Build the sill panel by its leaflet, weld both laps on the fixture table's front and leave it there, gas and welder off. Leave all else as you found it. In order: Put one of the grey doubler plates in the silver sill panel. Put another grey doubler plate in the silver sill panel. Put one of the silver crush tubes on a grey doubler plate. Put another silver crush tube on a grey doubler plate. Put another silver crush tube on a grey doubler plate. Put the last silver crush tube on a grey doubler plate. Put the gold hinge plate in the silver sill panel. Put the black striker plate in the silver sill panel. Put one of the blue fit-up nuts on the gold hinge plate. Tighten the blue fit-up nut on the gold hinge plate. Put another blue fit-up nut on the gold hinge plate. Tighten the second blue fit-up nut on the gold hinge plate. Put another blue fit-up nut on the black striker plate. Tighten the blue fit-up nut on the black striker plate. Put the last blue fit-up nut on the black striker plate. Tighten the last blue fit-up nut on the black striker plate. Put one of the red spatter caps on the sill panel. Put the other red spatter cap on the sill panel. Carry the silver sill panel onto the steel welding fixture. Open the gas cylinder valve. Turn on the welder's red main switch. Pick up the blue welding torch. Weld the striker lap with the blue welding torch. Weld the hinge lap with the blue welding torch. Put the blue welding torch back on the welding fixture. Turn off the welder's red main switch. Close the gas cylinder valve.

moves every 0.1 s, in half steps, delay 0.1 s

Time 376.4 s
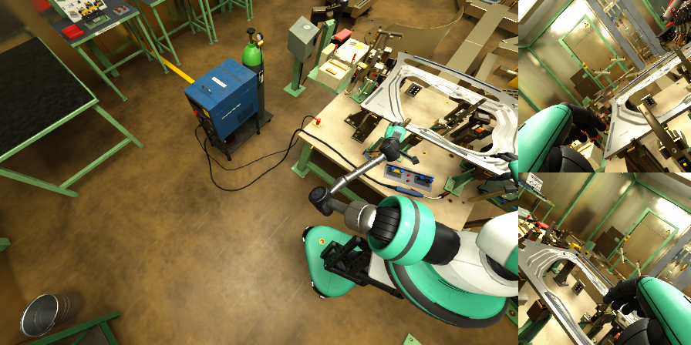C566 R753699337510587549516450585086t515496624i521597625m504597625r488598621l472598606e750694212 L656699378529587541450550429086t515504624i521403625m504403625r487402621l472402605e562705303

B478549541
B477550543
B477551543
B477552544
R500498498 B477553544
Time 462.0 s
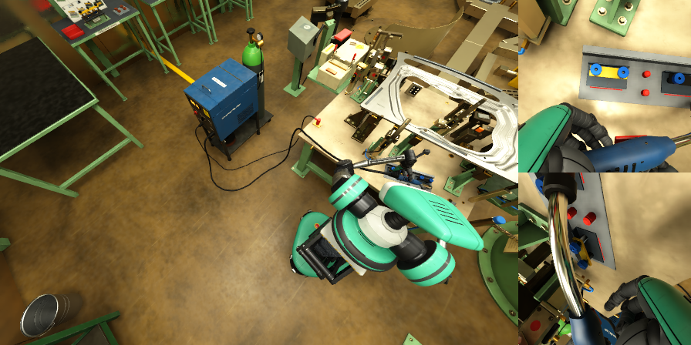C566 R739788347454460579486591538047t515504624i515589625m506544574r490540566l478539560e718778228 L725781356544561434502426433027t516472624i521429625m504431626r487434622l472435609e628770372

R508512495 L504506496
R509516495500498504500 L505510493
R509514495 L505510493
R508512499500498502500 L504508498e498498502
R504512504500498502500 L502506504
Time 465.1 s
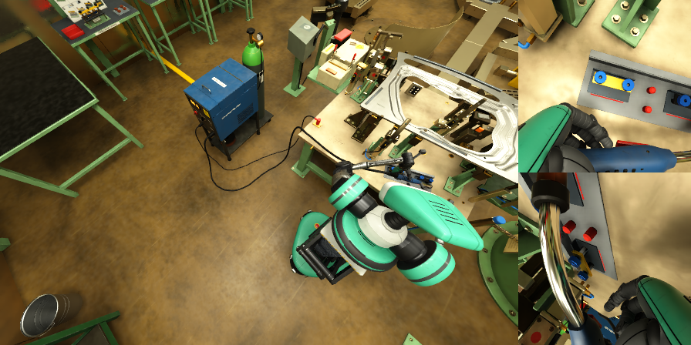C566 R744794351454458578481591537045t515505624i515587625m506544574r490540566l478539560e719778236 L729786360555561443511427433027t514473624i521431625m504431626r487433622l473433609e626772371

R493492507498500496500t500504500i500495500r500500499
R493490509t500511500i501488500m500500497r500500497l501500498
R491488511498500496500t500501500i500501500m501500500r500500499l501500500 L496496502
R489490511498500498500m500500501r500500501
R489490511l500500501
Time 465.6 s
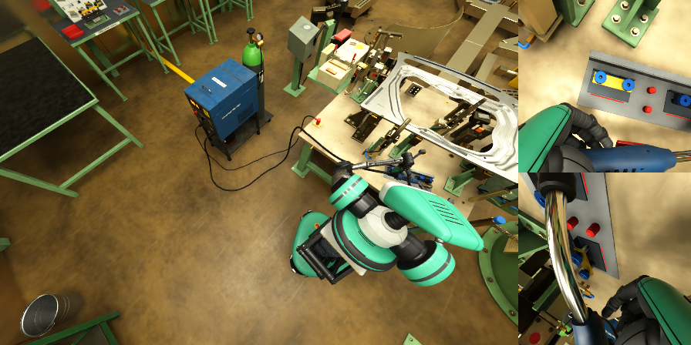C566 R742793353453461579484592536034t515513625i515581625m506543573r490540565l479539559e719778236 L729786360555560443511426433027t514473624i521431625m504431626r487433622l472434609e626772371

R489494511i500502500 L496496500
R491494509
R495496507
hold
R498498500
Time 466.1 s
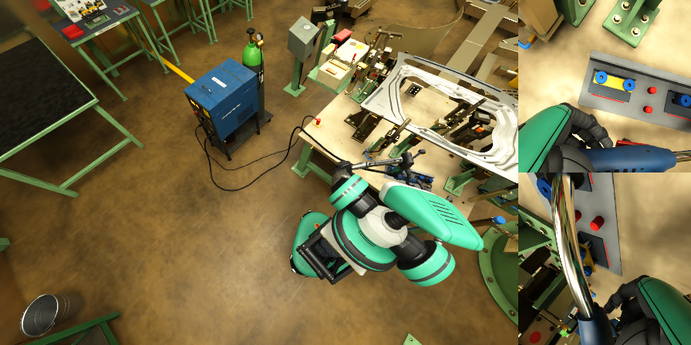C566 R741791355453461579484592535039t515510624i515585625m506544574r490540566l479539560e719778237 L728786360556560443511426433027t514473624i521431625m504431626r487433622l472434609e626772371

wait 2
Lt512467487m500519491l500502500
Rt500503500i500497500
Rt500508500i500492500m500500498r500500498l500500499 L496496502
Rt500505500i500495500m501500500r500500499l501500500
R498498500t500504500i500499500m500500501r500500501l501500500
R498498500t500503500i500501500m500500501r500500501l500500501
hold
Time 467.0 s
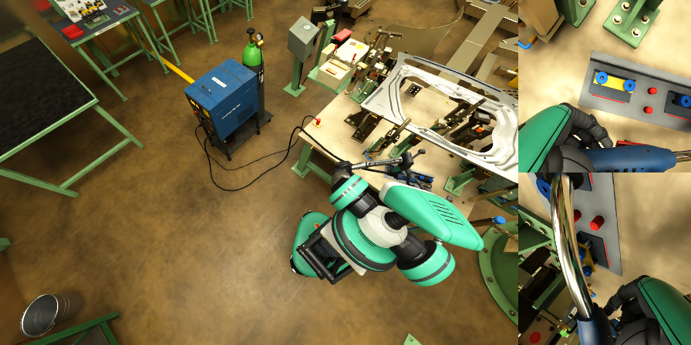C566 R740791355453461579484592535031t515516624i515581625m507543574r490540566l479539559e719778237 L728786360556560443511427433027t516473624i521431625m503431626r487433622l472434609e626772371

Rt500504500
Rt500504500
Rt500501500i500498500
Rt501513497i501485498m500500498r500500498l500500498
Rt502526493i503472495m500500497r500500497l501500497 L498496500500494504500
Rt503534489i504466491m500500497r500500497
Rt503533489i503472492m500500497r500500497l501501497
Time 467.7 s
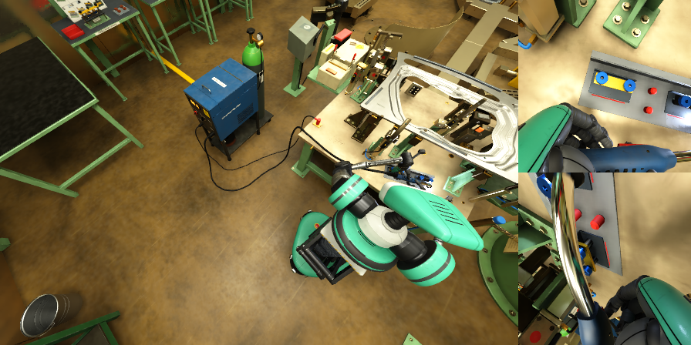C566 R740791355453461579484592536023t515521624i515574625m506544573r490540564l479539558e719778237 L728786360556560443512426433027t516473624i521431625m503431626r487433622l472434609e625772371

Rt503537487i503469490m500500497r500500497
Rm500500497r500500497l500500498 Lt509467487r501505499
Rm500500497r500500497l500500498
Rm500500497l500500498
R498502498498500500500m500500497r500501497l500501498
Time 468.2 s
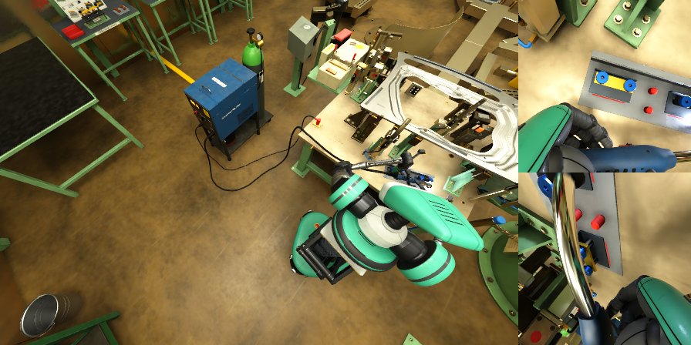C566 R740791355453461579484592536022t514522624i514574625m506544568r490540560l479540554e719778237 L728786360556560443512426433027t516473624i521431625m503431626r488433622l472434609e625772371

R496502500 L496496502
Rm500501497l500501498
R494500501r500501499 L494496503
R494500501 L494496503
R492500501 L492496503
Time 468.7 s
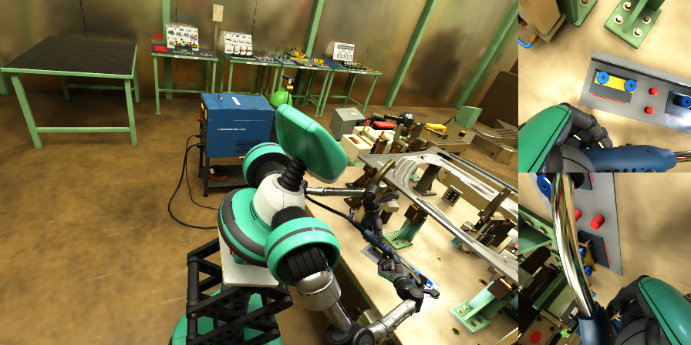C534 R668702442495461592502592539022t514522624i514574625m506545563r490541557l478541552e596689346 L659697451524560424480426435027t516473624i521431625m503431626r488433622l472434609e573683508

Rr499501499l500501500
R495500503 L496496505
R495500503 L496496505
R495500503 L497496507
R495500503 L497496507
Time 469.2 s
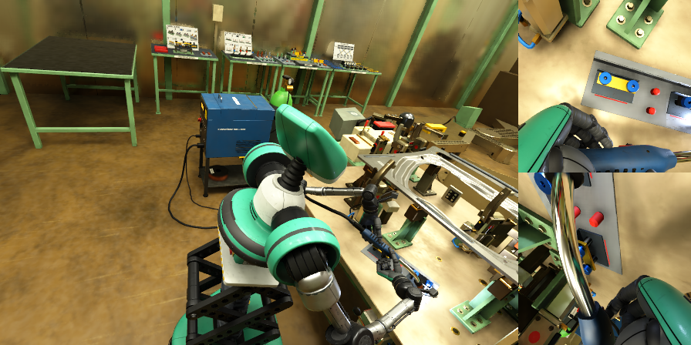C534 R668702442495461592502592539022t514522624i514574625m506545563r490542556l478542551e595689346 L658697452524560424480426435027t516473624i521431625m503431626r488433622l472434609e572684509

R496500505 L496496505
R495500503 L496496505
R495500503 L496494505
R495500503 L496494505
R496500505 L497496507
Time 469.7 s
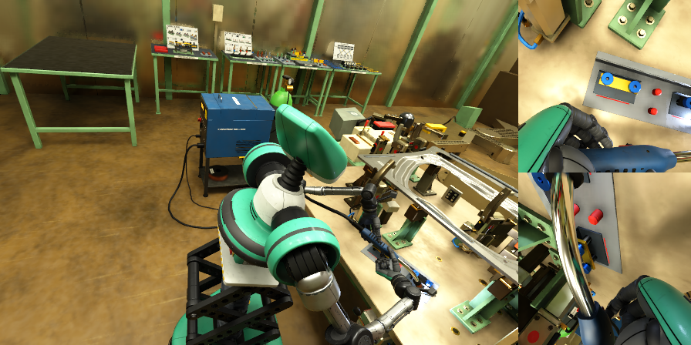C534 R667702443495461592501592539022t514522624i514574625m506545563r490542556l478542551e595690346 L658697453524560424480426435027t516473624i521431625m503431626r488433622l472434609e571684509

R496502505e502496496 L497496507
R495500503 L496496505
R495500503 L496496505
R495500503 L494496506
R493500504 Lt508468487r500506498
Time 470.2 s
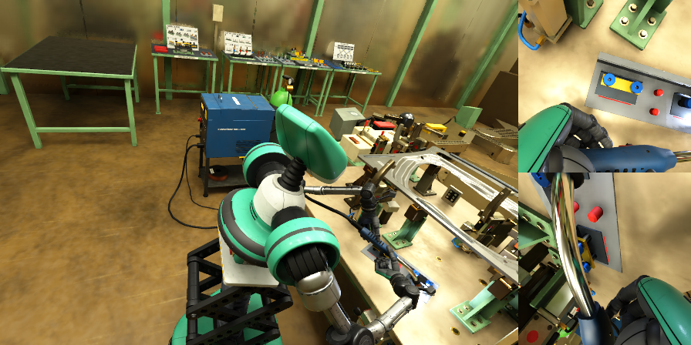C534 R666702444495461592502592539022t514522624i514574625m506545563r490542556l478542551e595689345 L657697454524560424480426435027t516473624i521431625m503431626r488433622l472434609e571684510

R495500503 L496496505
R495500503 L496496505
R495500503 L496496505
R495500503 L496496505
R495500503 L496496505
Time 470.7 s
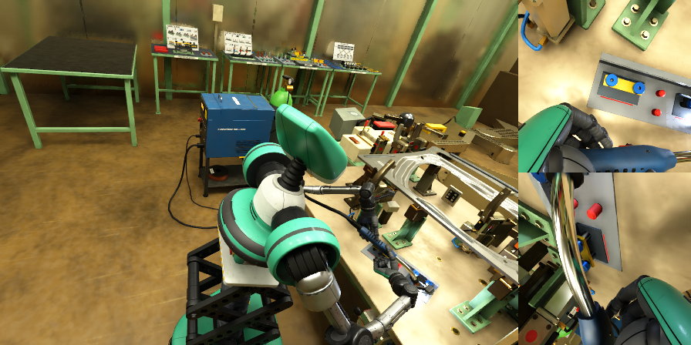C534 R665702445495461592502592539022t514522624i514574625m506545563r490542556l478542551e595690345 L656697455524560424480426435027t515473624i521431625m503431626r487433622l472434609e570684511

R496500505 L497496507
R496500505 L496496508
R496500505
R495500503 L496496505
R495500503 L496494505
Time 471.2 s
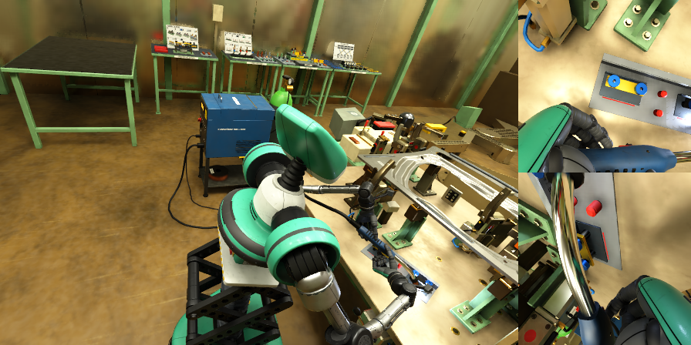C534 R665702446495461592501592539022t514522624i514574625m506545563r490542556l478542551e595690346 L655697456524560424480426435027t515473624i521431625m503431626r487433622l472434609e569684511

R495500503 L496494505
R495500503 L496496505
R495500503 L496496505
R495500503 L496496505
R495500503 L496496505
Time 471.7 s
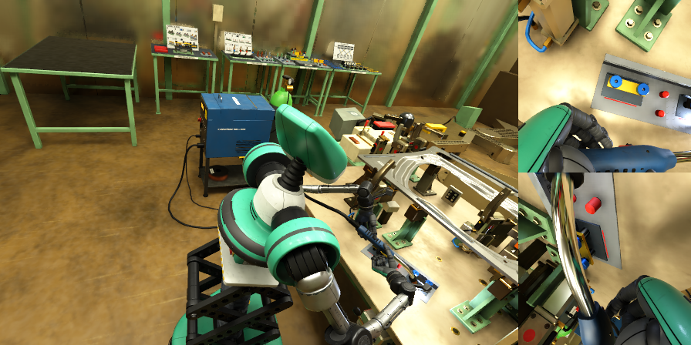C534 R664702447495461592502592539022t514522624i514574625m506545563r490542556l478542551e594690346 L655697457524560424480426435027t515473624i521431625m503431626r487433622l472434609e568685512

R495502503 L496496505
R495500503 L494496506
R495500503
R495500503 L496496505t507468488i499510497m502520490l501503499
R495500503 L496496505
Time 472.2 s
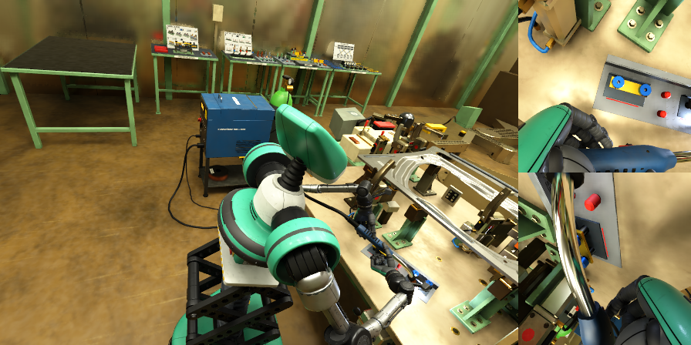C534 R663702448495461592502592539022t514522624i514574625m506545563r490542556l478542551e594690346 L654697458524560424480426435027t515473624i521431625m503431626r487433622l472434609e568685513

R496500505 L496496505
R496500505 L496496505
R495500503 L496496505
R495500503 L496496505
R495500503 L496496505
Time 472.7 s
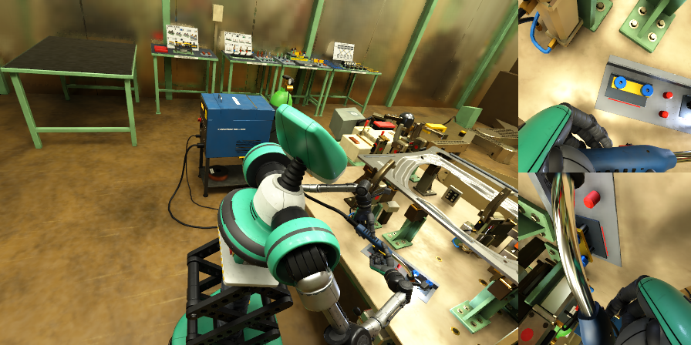C534 R662702449495461592501592539022t514522624i514574625m506545563r490542556l478542551e594691346 L653697458524560424480426435027t515473624i521431625m504431626r487433622l472434609e567685513

R496500505 L497496507
R496500505 L497496507
R495500503 L496494505
hold
hold
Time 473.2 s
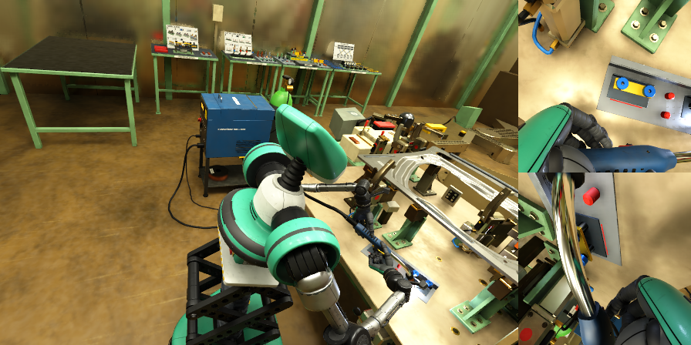C534 R662702450495461592502592539022t514522624i514574625m506545563r490542556l478542551e594691346 L653697459524560424480426435027t515473624i520431625m504431626r487433622l472434609e566685514

L499496503
hold
hold
R498500501 L498496504l499502500
R497500502 L496496505
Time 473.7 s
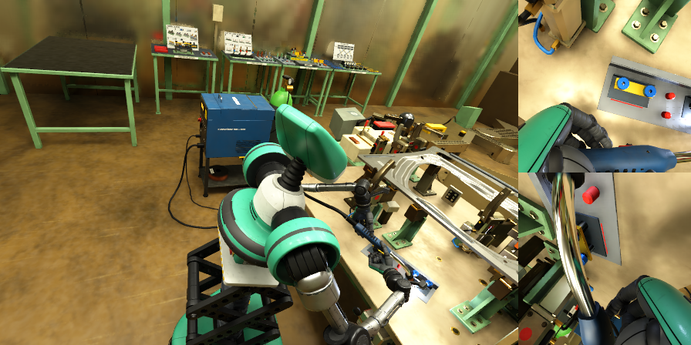C534 R661702450495461592502592539022t514522624i514574625m506545563r490542556l478542551e594691346 L652697459524560424480426435027t515473624i520431625m504431626r487433622l472434609e566685514

R495500503
R495500503 L496496505
R495500503 L496496505
R495500503 L496496505
R495500503 L496496505
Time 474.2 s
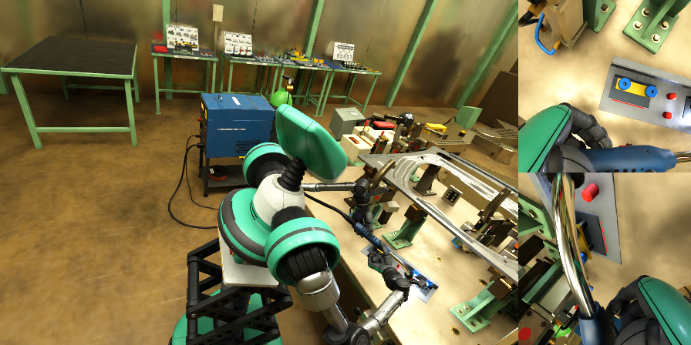C534 R661702450495461592502592539022t514522624i514574625m506545563r490542556l478542551e594691346 L652697460524560424480426435027t515473624i520431625m504431626r487433622l472434609e565685515

R495500503 L496496505
R496500505 L494496506
R496500505
R495500503 L496496505e498494508
R495500503 L496496505
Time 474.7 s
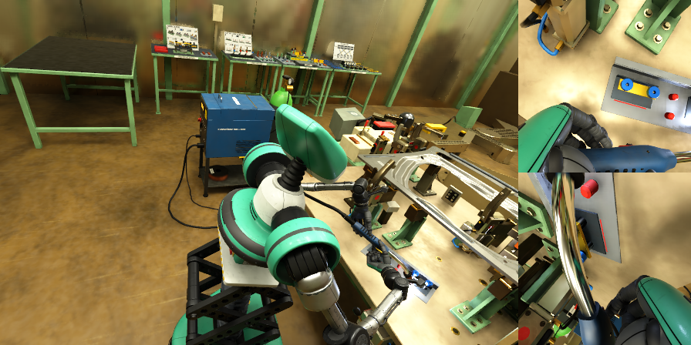C534 R660702451494461592501592539022t514522624i514574625m506545563r490542556l478542551e593691346 L651697461524560424480426435027t515473624i520431625m504431626r487433622l472434609e564685515

R496500505 L496494505
R496500505 L496494505
R495500503t504535487r500501500 L496494505
R495500503 L496496505
R495500503 L496496505
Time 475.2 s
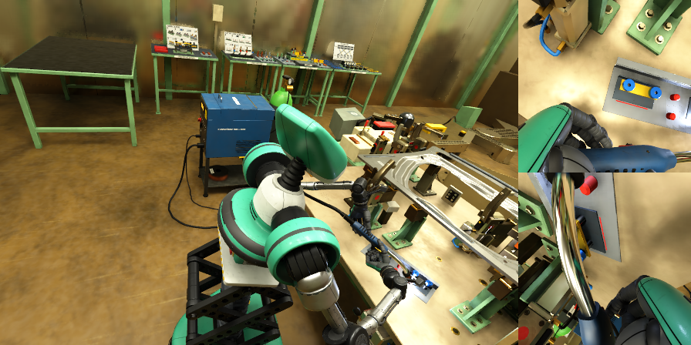C534 R659702452495461592501592539022t514522624i514574625m506545563r490543556l478542551e593691347 L650697462524560424480426435027t515473624i520431625m504431626r487433622l472434609e564684517

R496500505 L496496505
R496500505 L496494505
R496500505 L496496505
R495500503 L496496505
R495500503 L496496505
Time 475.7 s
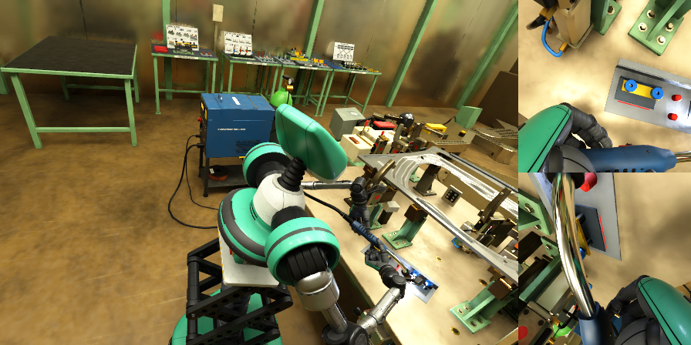C534 R659702453495461592501592539022t514522624i514574625m506545563r490543556l478542551e593691347 L650697463524560424480426435027t515473624i520431625m504431626r487433622l472434609e563685517

R495500503 L496496505
R496500505 L494496506
R496500505
R496500505 L497496507
R495500503 L496496505
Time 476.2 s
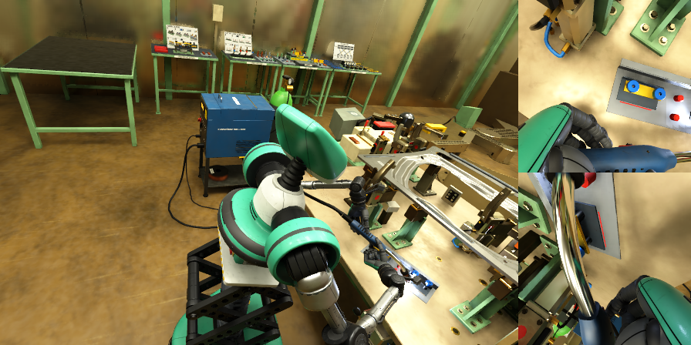C534 R658702454495461592501592539022t514522624i514574625m506545563r490543556l478542551e593692347 L649697464524560424480426435027t515473624i520431625m504431626r487433622l472434609e562685518

R495500503 L496496505
R495500503 L496494505
R496500505 L496494505
R496500505 L494496506
R496500505 L494496506
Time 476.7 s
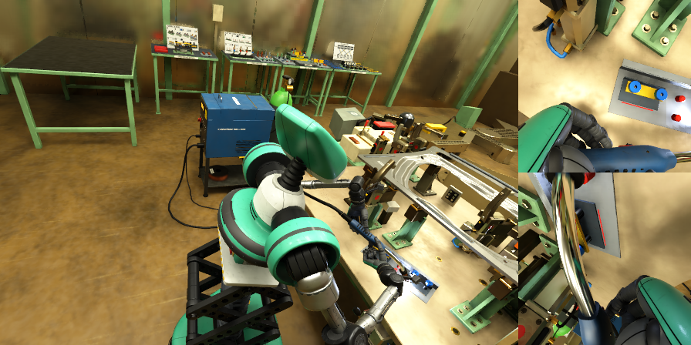C534 R657702455495461592501592539022t514522624i514574625m506545563r490543556l478542551e593692347 L648697465524560424480426435027t515473624i520431625m504431626r487433622l472434609e561685518

R495500503
R495500503 L496494505
R495500503 L496496505
R496500505 L496496505
R496500505 L496496505
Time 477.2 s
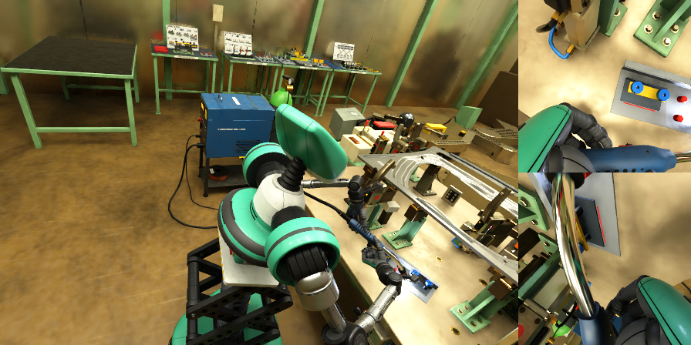C534 R656702456495461592501592539022t514522624i514574625m506545563r490543556l478542551e592692347 L647697466524560424480426435027t515473624i520431625m504431626r487433622l472434609e560685519

L496494505
R495500503 L496496505
R495500503 L496496505
R495500503 L496496505
R496500505 L496496505
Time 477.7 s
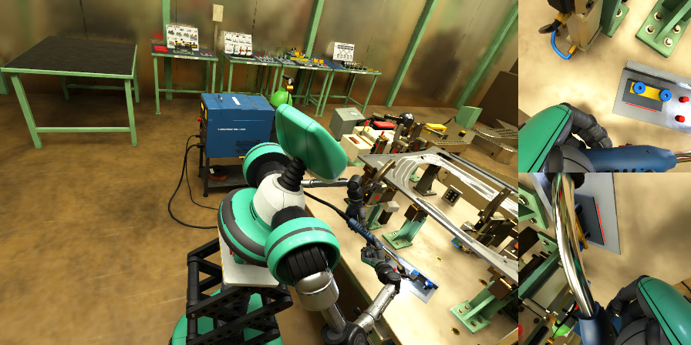C534 R656702457495461592501592539022t514522624i514574625m506545563r490543556l478542551e592692347 L646697466524560424480426435027t515473624i520431625m504431626r487433622l472434609e559685520

L496496505
R495500503t503527492i504476494 L496496505
R497500502t501510498i502492499
Rt500499500i500501500
Rt500499500
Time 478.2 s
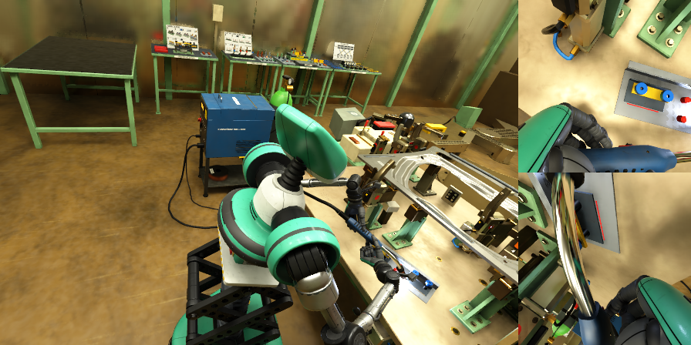C534 R655702457494461592501592539023t514522624i514574625m506545563r490543556l478542551e592692348 L646697467524560424480426435027t515473624i520431625m504431626r487433622l472434609e559685520

Rt500499500i499502500
Rt500500499i499500500
Rt501495500i500503500m500500502r500499501l500499501
Rt501489500i500509500m500499506r500500503l500500503
Rt501490500i501509500m500500506r500498506l500499504 Li500509498l500503500
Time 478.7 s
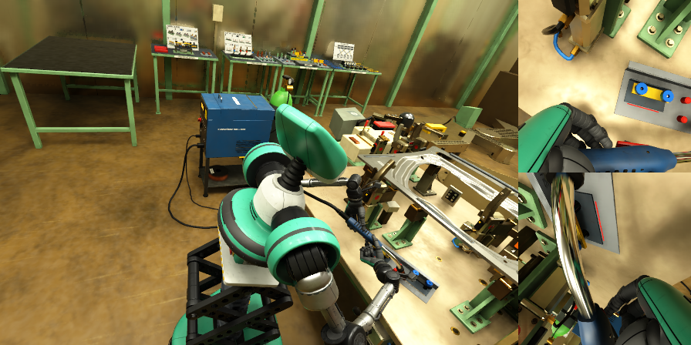C534 R655703458494462592501592539031t514517624i514580625m506545563r490543556l478542551e592692348 L646697467524561424480426435027t515473624i520432625m504431626r487433622l472434609e559685520

Rt501495500i501506500m500500506r500499503l501498506
Rt501500500i501499500m500500505r500497504l501498504
Ri500496500m500499504r500498503l501499503
Rr500499503
Ri500498500m500500501l500500501
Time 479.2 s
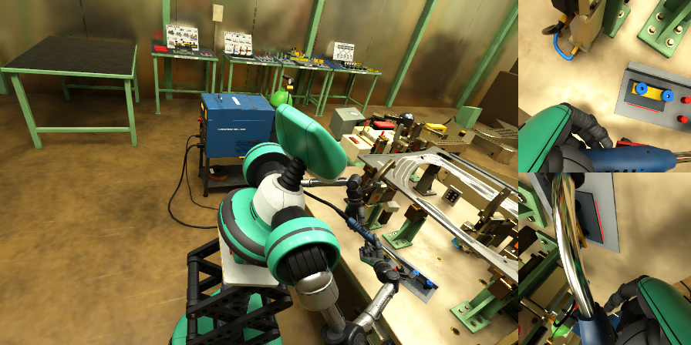C534 R655702458494462592501592539041t515509624i515586625m506544573r490539563l478539558e592692348 L646697467524561424480426435027t515474624i521432625m504431626r487433622l472434609e559685520

Rm500500501r500501502
hold
R494492499 L496490501
R488482496 L489480498
R481472493 L482468495
R477468491502500499500 L477464491
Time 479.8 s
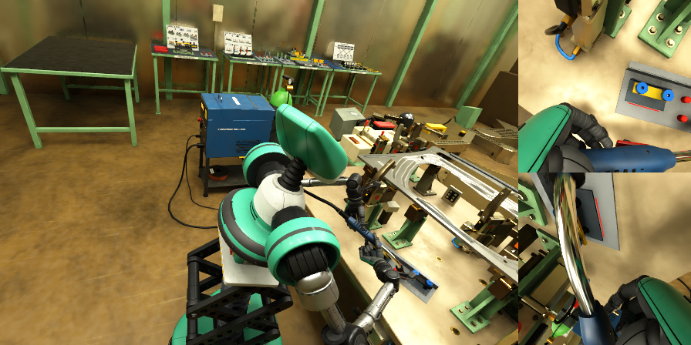C534 R654700457495462592501592538040t515509624i515584625m506543574r490540566l478539559e592692347 L645695467524561424481427435027t515473624i521432625m505431626r487433622l472434609e559684520

R475468495 L472466494
R471472503502500499500 L469472504501498502500
R466482518 L464480519
R461494531502500499500 L462490530503498501500
R460502541 L460500538
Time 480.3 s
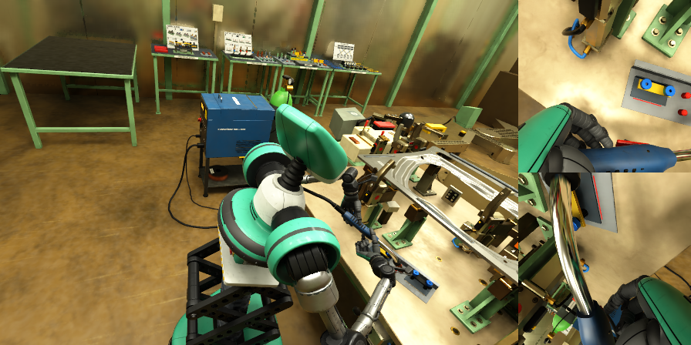C534 R647694458495461592502592539040t515509624i515584625m506543574r490540566l478539559e590691342 L638689468525561425480427434027t515473624i521431625m505431626r487433622l472435609e557684523

R461508543501502497500e496508512 L461506543
R461508543501502497500e497508514 L460506545501500502500
R463508541e497510517 L462506544e440486533
R463508541502500499500e496510519 L461506543503500501500
R464508540 L464506540
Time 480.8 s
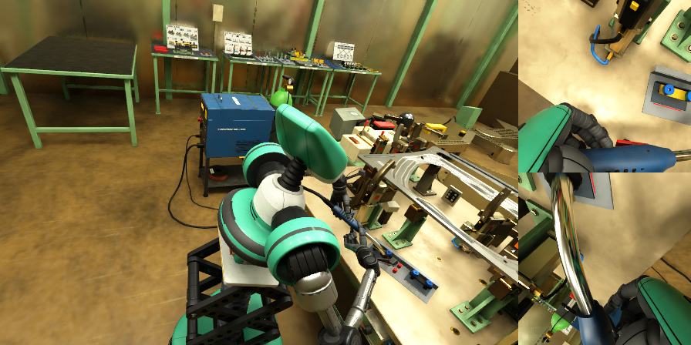C534 R637696469495460592504592540040t515509624i515584625m506543574r490540566l478539559e589694345 L628691479525561425479428434027t515473624i521432625m505431626r487433622l472435609e543682530

R472506530502500499500 L472504530
R486502514 L485500517
Lt509468488m500520490l500501500
hold
hold
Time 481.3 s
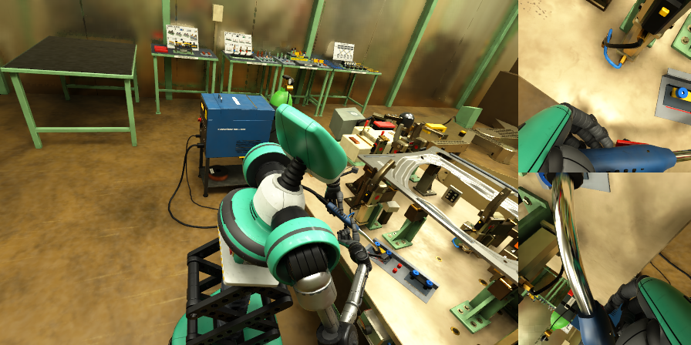C534 R633698474495459591504591541040t515509624i515584625m506543574r490540566l478539559e588695349 L624692484524562425478428434027t515473624i521432625m504431626r487433622l472435609e535680534

hold
R502504499 L500502500
R502512499 L502508499
R503518498 L502514499
R503518498502498499500 L502514499
R503516498 L500514500
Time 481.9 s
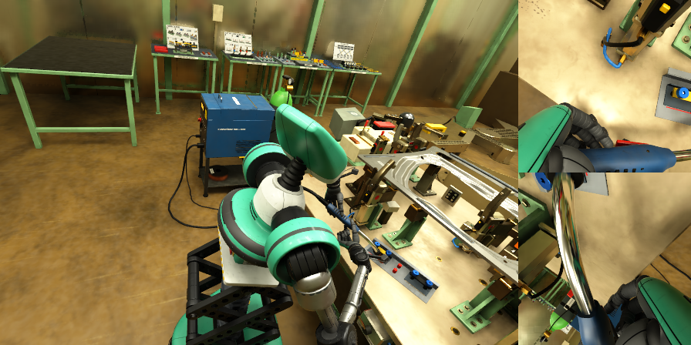C534 R633700474495459591504591541040t515509624i515584625m506543574r490540566l478539559e588696349 L625694484524562425478428434027t515473624i521431625m504431626r487433622l472435609e534680533

R503516501 L502512499
R503514501 L501510502
R504510502501500502500 L502506503
R505508504 L503506505
R505508504 L504506507
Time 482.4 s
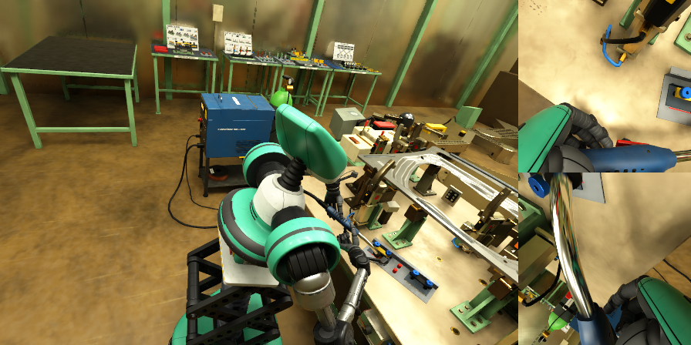C534 R635704474494458591504591542040t515509624i515584625m506543574r490540566l478539559e586697352 L625698484525561425478428434027t515474624i521432625m504431626r487433622l472434609e534681532

R506506506 L504504507
R509502506 L506500508t509467487i499508498l501503499
R508498509 L508498509
R510498508 L509498511
R510500508 L509496511
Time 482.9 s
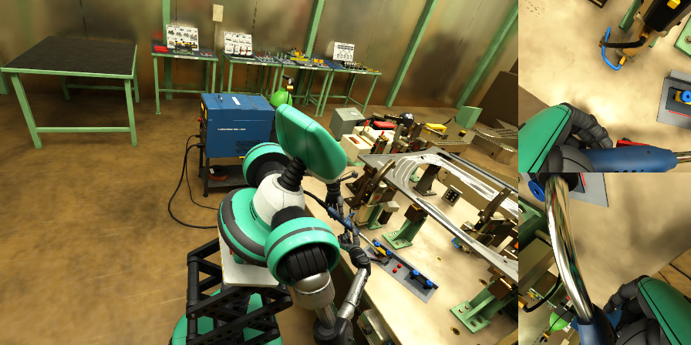C534 R636705476494458591504591542040t515509624i515584625m506543574r490540566l478539559e587698354 L627699485525561425477428434027t514474624i521432625m504431626r487433622l472434609e534681532

R510498508 L508496509
hold
hold
L501498502
hold
R500500500
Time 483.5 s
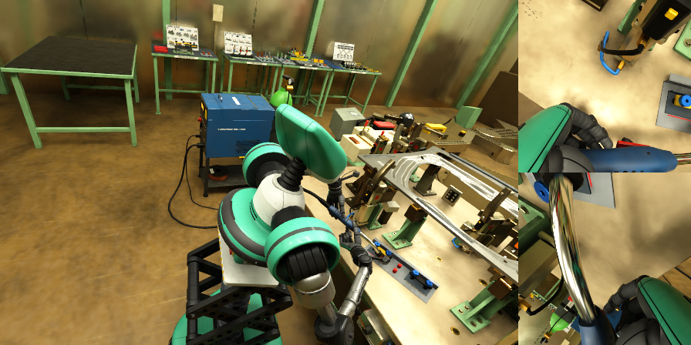C534 R638705477494458591504591542040t515509624i515584625m506543574r490540566l478539559e588697356 L629699487524561424477428435027t514474624i521432625m504432626r487433622l472434609e535681532

Rt500501500i500499500
R498500501t500506500i501494500m500500499r500500499l501500500 L497498502
R497498502t500501500i500499500m500501500r500500501 L495498503
R494498506t500507500i500494500m500500499r500500499 L496498505t510466487i499507498l499502500
Rt500498500i500502500m500500501r500500501 L494498506
Rt500498500
hold
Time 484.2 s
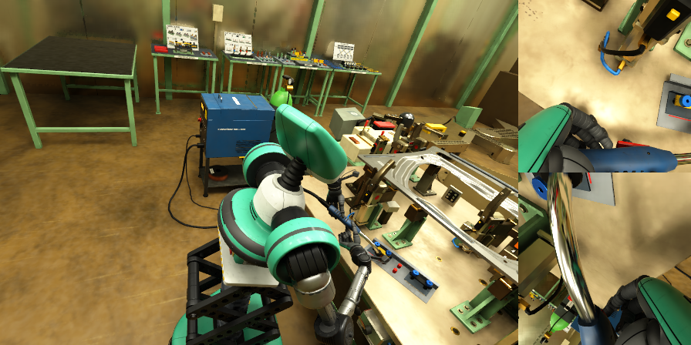C534 R638705478494458591503591542033t515514624i515579625m506544574r490540566l479539559e588697356 L629699488524561424477428435027t514474624i521432625m504432626r487433622l472434609e534681533

Lt511466487l500504500
Rt500504500i500496500
Rt500505500i500495500
Rt500505500i500495500
Rt500504500i500495500
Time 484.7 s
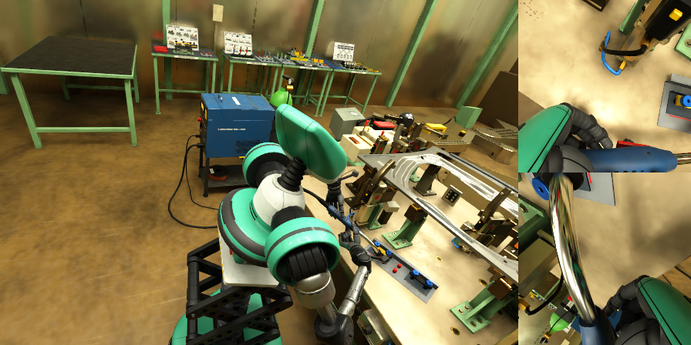C534 R638705478494458591504591542031t515515624i515578625m506544575r490540566l479539559e588697356 L628699488524561424477428435027t514474624i521432625m504432626r487433622l472434609e534681533

Rt500501500i500498500
Rt501514498i501485498m500500498r500500498l500500499
Rt502528494i503473493m500500497r500500497l500500497
Rt503535490i504467489m500500497r500500497
Rm500500497r500500497l501500497
Rt503537488i504469489m500500497r500500497
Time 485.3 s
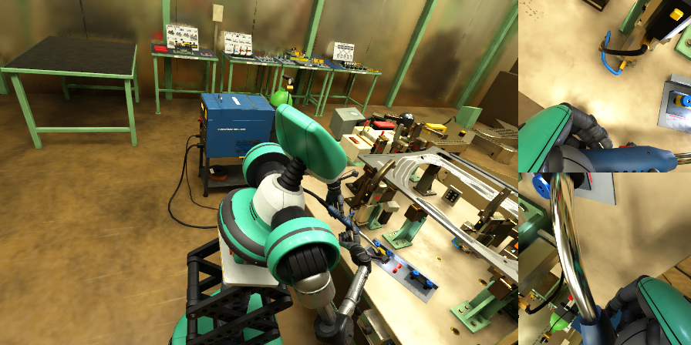C534 R638705478494458591504591542024t515519624i516571625m506544571r490540563l479540556e588697356 L628699488524561424477428435027t514474624i521432625m504432626r487433622l472434609e534681533

Rm500500497r500500497l501501498
Rm500500497r500500497l500500498
R497502499m500500497l500500498
Rm500500497r500501497l500500498
L499496503
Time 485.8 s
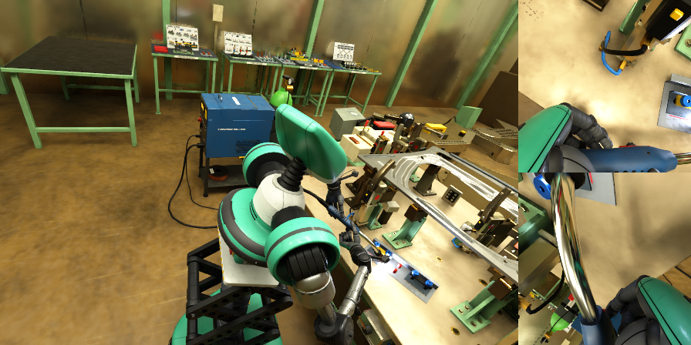C534 R638705478494458591504591542023t515519624i515571625m506544566r490540559l479540553e588697356 L628699488524561424477428435027t514474624i521432625m504432626r487433622l472434609e534681533

R497502502m500500497l500501499 L498496504
R495502503m500501498r500501499l500501499 L496496505
R495502503 L496496505
R495502503 L496496505
R495502503m500501499r499501499l500501499 L496496505
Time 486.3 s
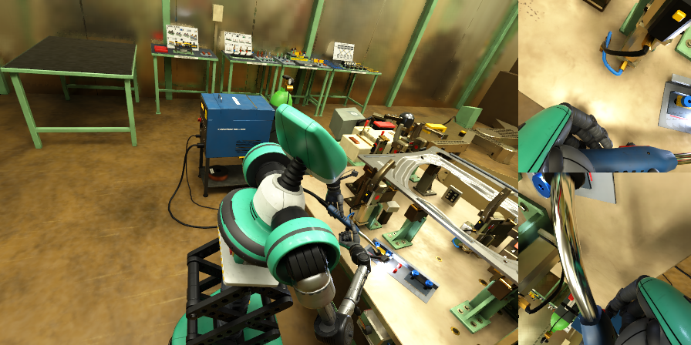C534 R637705479494458591504591542024t515519624i515571625m506545563r490541557l478541551e588697357 L628699488524561424477428435027t514474624i520432625m504432626r487433622l472434609e533681533

R493502504 L494496506
hold
R495502503 L496498505
R495502503 L496498505
R493502504 L494496506
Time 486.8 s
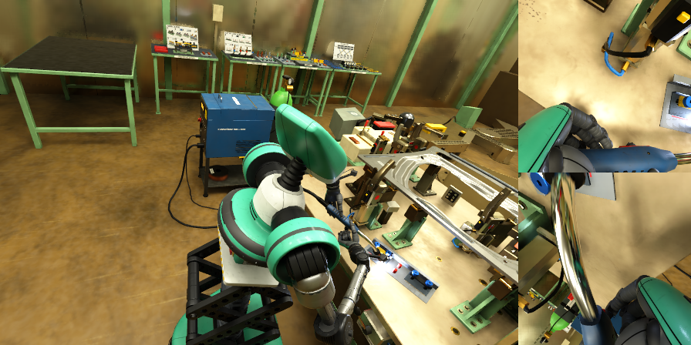C534 R637705480494458591504591542024t515519624i515571625m506545562r490542556l478542551e588698357 L627700489524561424477428435027t514474624i520432625m504432626r487433622l472434609e532680533

L494496506
R495502503 L496496505
R495502503 L496496505t512466486l500503499
R495502503 L496496505
R493502504 L494496506
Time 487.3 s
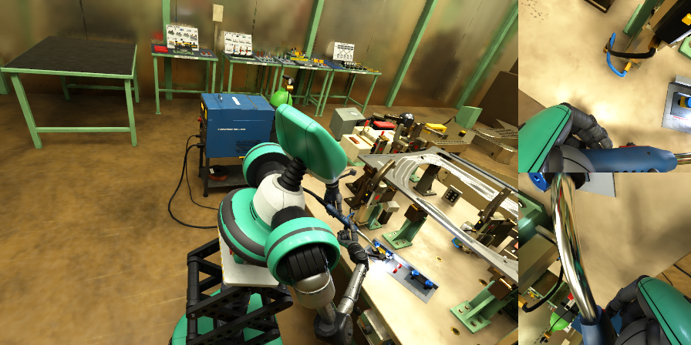C534 R636705481494458591504591542024t515519624i515571625m506545562r490542556l478542551e588698357 L626699490524561424477428435027t515474624i520432625m504432626r487433622l472434609e531680534

R493502504
R493502504 L494496506
hold
R495502503 L496496505
R495502503 L496496505
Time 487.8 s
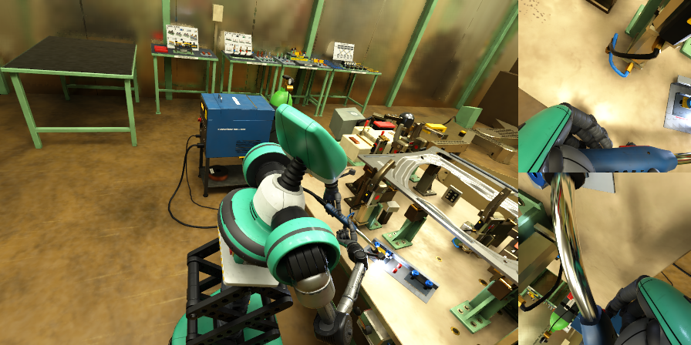C534 R635705481494458591504591542024t515519624i515571625m506545562r490542556l478542551e588698358 L626699491524561424477428435027t515474624i520432625m504431626r487433622l472434608e530680534

R493502504 L494496506
R493502504 L494496506
R493502504 L494496506
R495502503 L496496505
R495502503 L496496505
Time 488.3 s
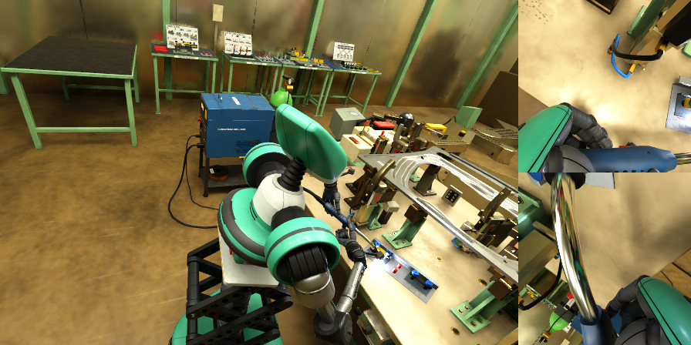C534 R634704483494458591504591542024t515519624i515571625m506545562r490542556l478542551e588698358 L625699492524561424477428435027t515474624i520432625m504431626r487433622l472434608e529679534

R495502503 L496496505
R495502503 L494496506
R495502503
R495502503 L496496505
R495502503 L496496505
